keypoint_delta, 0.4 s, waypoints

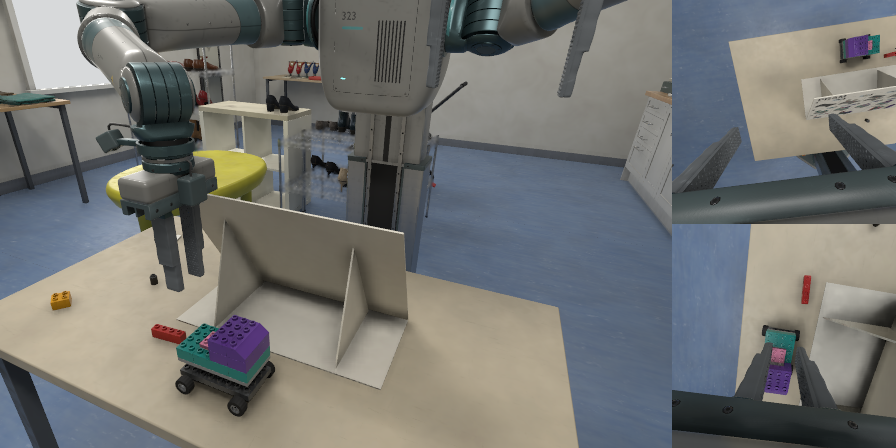R -215 323 501, 0 100 -1, 37 1 93, 34. L 180 33 466, 0 100 0, -92 0 39, 128. Base. Camera 1249, 1 42 91, 100 -3 0

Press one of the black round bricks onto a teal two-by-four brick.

R364489582500500501499500502 L500500500 B500500500
